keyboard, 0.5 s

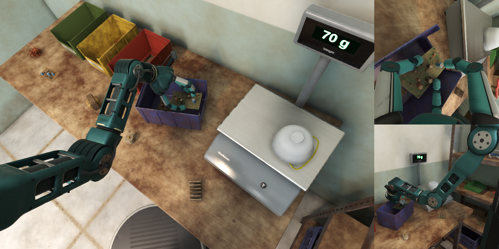R -86 682 461, 67 73 -15, 16 -34 -92, 56, tips 0 -41 152, 23 13 149, -37 21 152. Camera 801, -12 88 45, 99 13 0

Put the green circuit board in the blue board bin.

> a1 f66 x15
